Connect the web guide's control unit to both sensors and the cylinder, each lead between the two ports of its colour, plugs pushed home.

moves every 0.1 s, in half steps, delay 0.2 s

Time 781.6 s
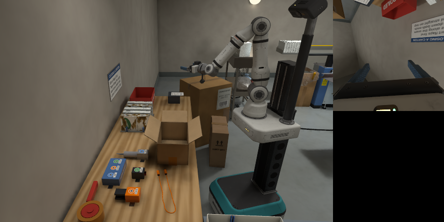C526 R541609656440508580421505439110e638535596

hold
B503500503
B509500512
B518500526
B527501543
R496500496 B535501558
B541502572
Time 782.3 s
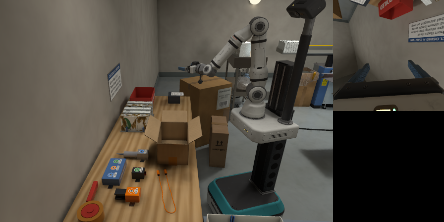C526 R535609651438508578422504437110e635535594

B546503582
R498502498 B550504590
B552505596
B551506599
B547506597
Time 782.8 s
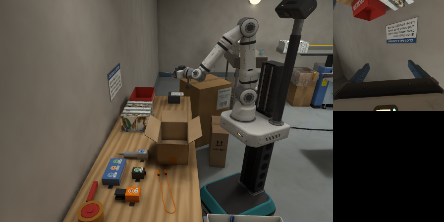C526 R505609618424508565435505424110e615535582

R503498503 B544509586
B538511569
B530510553
R503498511 B521512529
B512515505
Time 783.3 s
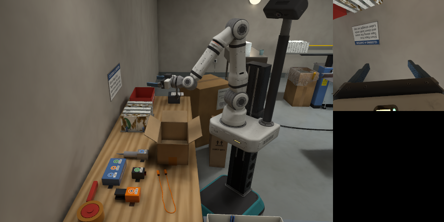C526 R480609567409508541459505409110e596536564

R502500501
hold
hold
hold
hold
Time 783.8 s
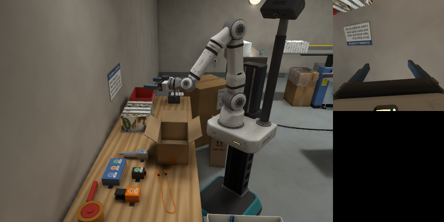C526 R477609561408508538462505408110e592535559

hold
hold
hold
R492516478492500495460 B500500500
R485534457483500486460
R476550434475500479460
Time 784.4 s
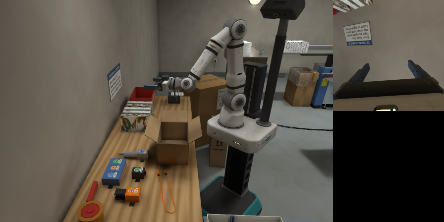C526 R477609561408508538462504408110e592535559

R474560422470502476460
R474564414467504477460
R474564412469504478460
R475564410473506480460
R479562410476508482464
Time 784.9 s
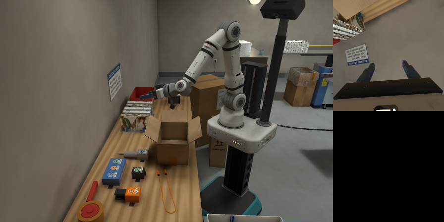C526 R471623542413534535459489409075e583537553

R481562412479510484500
R483562413481512485500
R487562413484516487500
R491562414488520490500
R499564413492522490500
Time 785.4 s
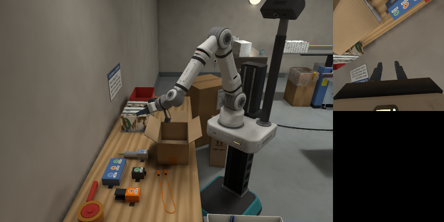C526 R466640519423553535448478417034e569544539

R504564417494524491500
R510566421498528492500
R515568424501530491500
R524574430501532491500
R532578435504532491500
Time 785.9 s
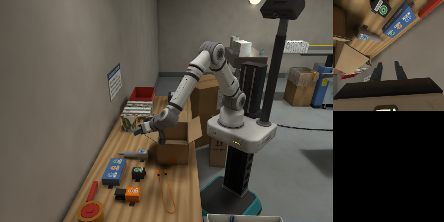C526 R467657497437560548429479433034e556558520

R542580446507532490500
R549582453508534491500
R557582460509534489500
R559582464509534489500
R558578469509532489500
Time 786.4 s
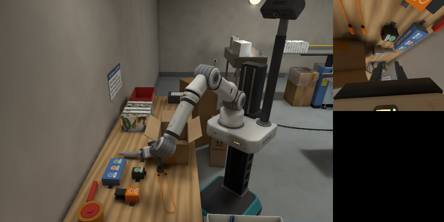C526 R477678482460561568411489457034e549580499

R558572473508530491500
R548556481507524493500
R535538487506518494500
R517520492502510497500
hold
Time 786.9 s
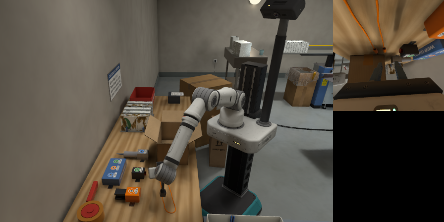C526 R491696475484558580402499481034e546603487

hold
hold
hold
R498508522500500500491
R495516544
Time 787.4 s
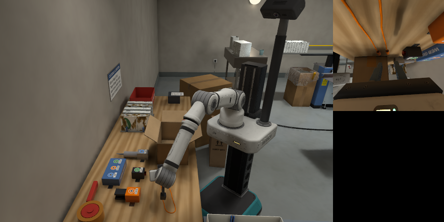C526 R493698474487557581401500484034e546607486

R494522558500498500500
R494524558
R494528551
R493532543
R495536530
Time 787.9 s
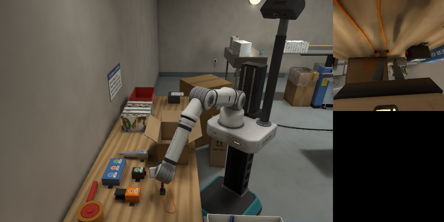C526 R491703486486557581401500483025e543603490

R497534519
R498532511
R500528507
R500518504
hold
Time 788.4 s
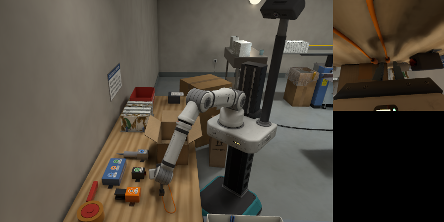C526 R490711492486557581401500483025e540606491

hold
R500498500500500500474
hold
hold
hold
hold
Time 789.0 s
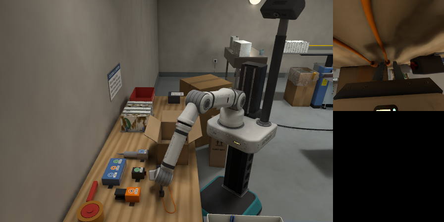C526 R490713493486557581401500483021e539608491

hold
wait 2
R500474500
R500450500499500502500
R499448497489508510500
R498464492477518521500
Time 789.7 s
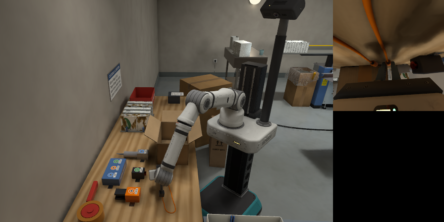C526 R490711493486557581401500483013e540606491

R493472486467526529500
R490474479462530533500
R486472474461532534500
R483474468461532534500
R478474464459532533500
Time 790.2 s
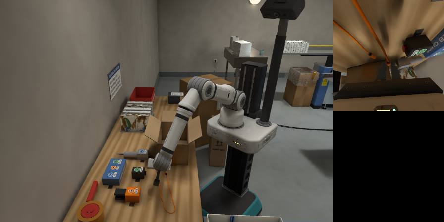C526 R489701490486571569402479501013e542592497

R473476461459534533500
R470478457461534534500
R470480454462534533500
R467480452462536533500
R463480450462538533500
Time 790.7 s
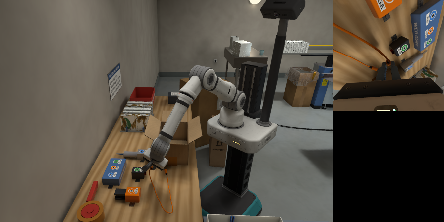C526 R483695480478586546419458541013e544581502

R463482447463540531500
R464482446464540529500
R461482446464540529500
R461486449465542528500
R463488450465544528500
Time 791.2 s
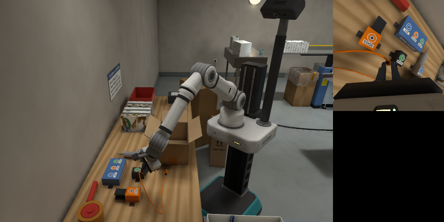C526 R473690467465590527453459578013e545579503

R465490454467544526500
R469490459465544525500
R472492465466544523500
R480498475470542521500
R488504485475536517500
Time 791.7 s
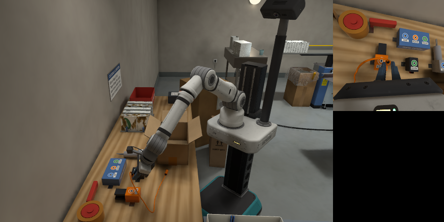C526 R464687454452586516497480598013e545583501

R495516492484522511500
R499524497492510505500
R500520500
hold
hold
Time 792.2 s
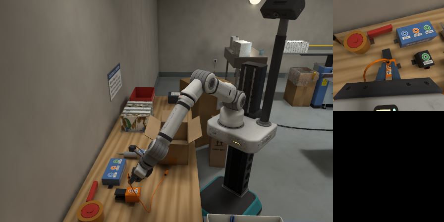C526 R461690450445582514523500597013e544586498

hold
hold
R503514502
R504526505
R504532505501502503500
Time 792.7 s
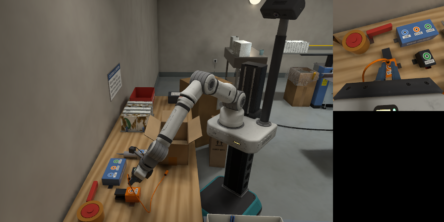C526 R461691450445582514524500597013e544587498

R505526503
R504514500
hold
hold
hold
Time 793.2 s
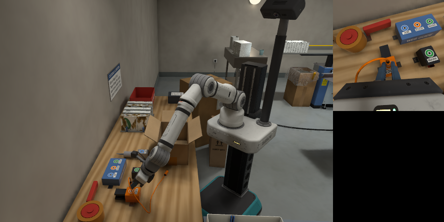C526 R462697451444582514525500597013e544590496

R499500502
R499500502498498499500
R499502502
R500506500
R500510500
R500512500
R500512500
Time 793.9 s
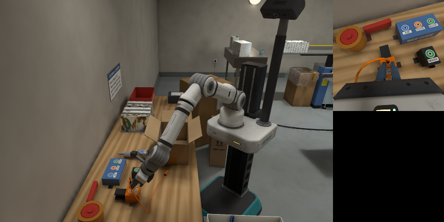C526 R462698451444582513524500597013e543590497

R500512500
R500514500
R499518502
R499518502
R499522502
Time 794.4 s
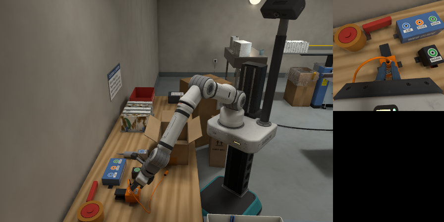C526 R462700451444582513524501597013e543591496

R499526502
R499530502
R499530502
R499532502
R499536502
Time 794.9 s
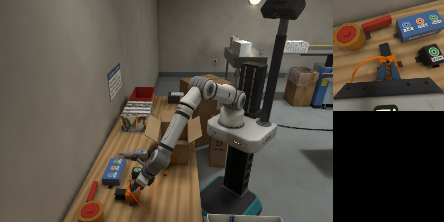C526 R462702451443581513524501597013e542593495

R498504499501500498500
R497504501500500496500
hold
hold
hold
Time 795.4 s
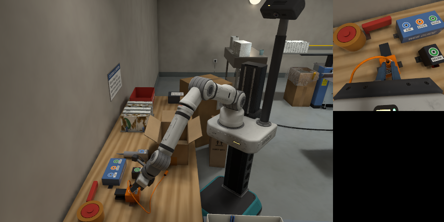C526 R462702451443581514524500597013e543593495

hold
R500502504499500497500
hold
R500500504
R501498503
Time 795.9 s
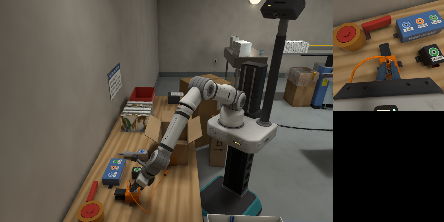C526 R462702451444581514524500597013e543593495

hold
hold
hold
hold
hold
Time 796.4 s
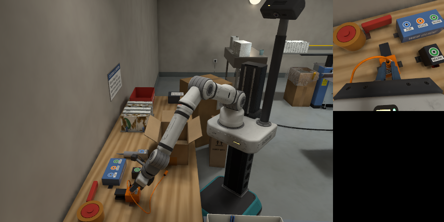C526 R462702451444582513524500597013e542592496

hold
hold
hold
hold
hold
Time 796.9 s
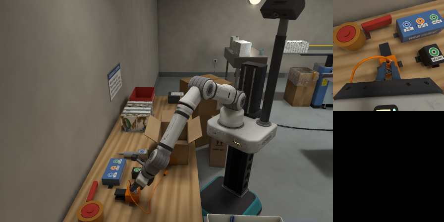C526 R462702451444582513524500597013e542592496

hold
hold
hold
hold
hold
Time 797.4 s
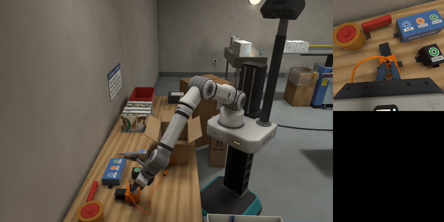C526 R462702451444582513524500597013e542592496

R501500503
R501504503500500500512
hold
hold
hold
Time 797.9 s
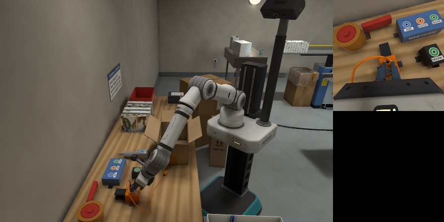C526 R462702451444582513524501597013e542592496

R502494501501500498510
R511476498
R522456495500500500500
R530440493
R532434495
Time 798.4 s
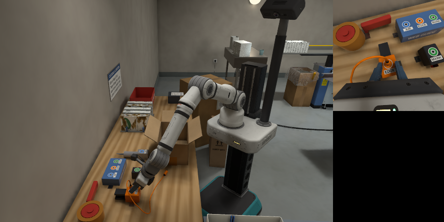C526 R462701451445582514524500597035e543591496

R528424494
R525418495501498498500
R522424500509482497500
R521440504516464494500
R523452508522452492500
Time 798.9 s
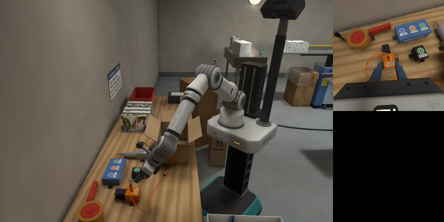C526 R469682449445582513523500597035e551578499

R527458513524448492500
R534466517528446490500
R539476520529448488500
R541490524530450486500
R544500528531452485500
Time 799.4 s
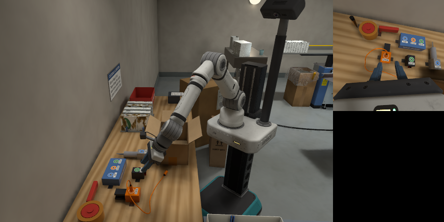C526 R476669452446584507482481596035e557566507

R547512530534454484500
R550520530538456482500
R548528529540458478500
R547534530541462477500
R544540531542466475500
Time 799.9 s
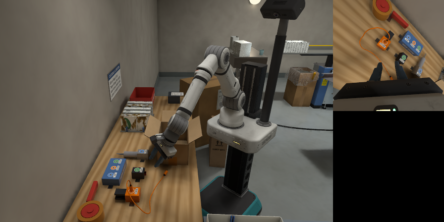C526 R488670459455589511440461570035e561561510

R540542530543468473500
R535546527546470473500
R529550528546472473500
R525552528547474471500
R519552529547476468500
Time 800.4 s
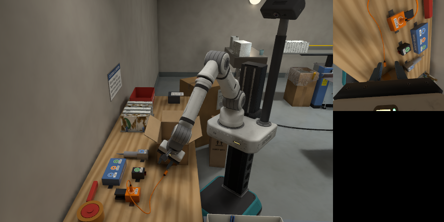C526 R499680467470589534414459531035e560567504

R515554529547478468500
R509554530547480471500
R502552530546482473500
R498546529542484472500
R493536526534488477500
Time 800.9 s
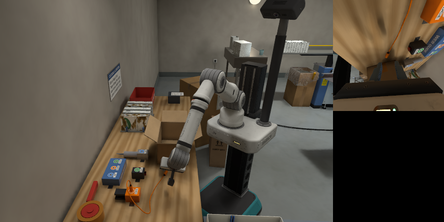C526 R504694474482574564402479497035e554585492

R493526519525492483500
R496514509513496491500
R498504503504498498500
hold
hold
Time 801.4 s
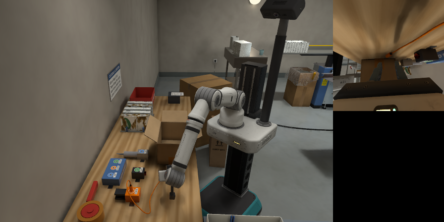C526 R503703480487557581401500484035e549602486

hold
R505480492488500504500
R510458480473498509500
R508436472461500513500
R505428470454504513500
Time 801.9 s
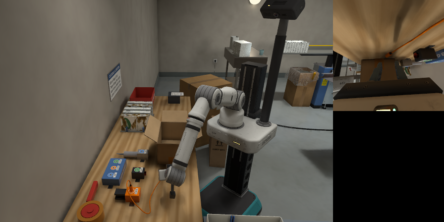C526 R503700478486561578401497484035e549600486

R491430477459514509500
R478438486471522505500
R468460494489532498500
R465476499505540489500
R464496501516544482500
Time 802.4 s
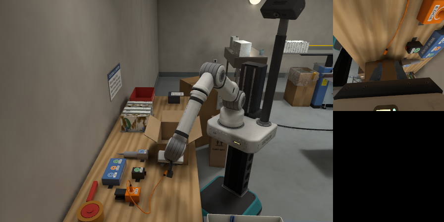C526 R501684473486582556401485498035e554577497

R464506501525544480500
R471514500527540480500
R478518500525532480500
R491528506517522485500
R500542514511512490500
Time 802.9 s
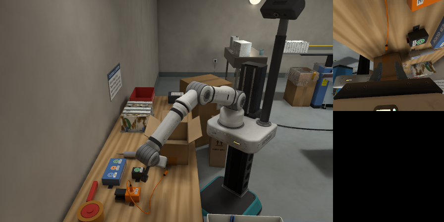C526 R493684472522570568406497533035e540599494

R509554523505506496500
R512564526
R511558524
R509546520
R505524510
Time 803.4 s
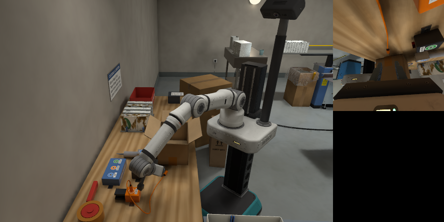C526 R494696477532564570409500541035e534614494

R502508504
hold
hold
hold
R511502524500500500491
R520508546499500502500
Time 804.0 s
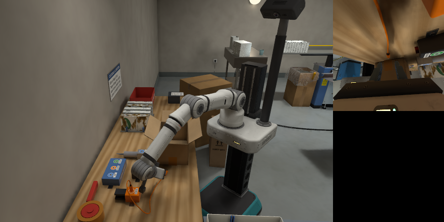C526 R494701479532564570409500541035e533615494

R524516556
R522526547
R515536531
R509536520
R506536513
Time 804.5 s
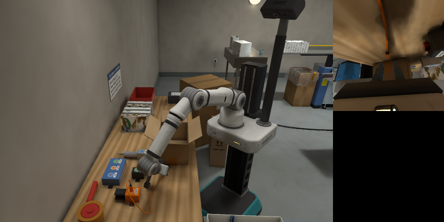C526 R499706490531565569409500541026e533606497

R503530509
R501518506
R499506502
R500500500
R500500500500500500474
